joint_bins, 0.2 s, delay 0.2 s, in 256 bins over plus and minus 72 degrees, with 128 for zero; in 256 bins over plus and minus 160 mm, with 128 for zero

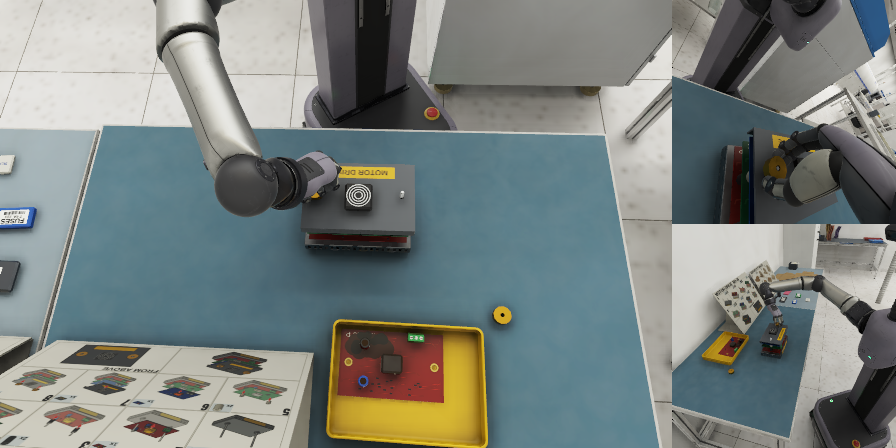R joints 138 71 36 75 -40 -99 -109, 408 -379 124, 0 0 -100, -28 96 0, 21, tips 13 23 104, 20 57 105, 5 56 105, -8 34 52. Torso joints 620. Base. Camera 711 -471 775, -34 13 -93, 47 88 -5

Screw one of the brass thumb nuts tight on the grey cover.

141 151 135 146 102 138 173 17 129 131 127 128 127 128 128 127 128 128 128 127 128 128 128 128
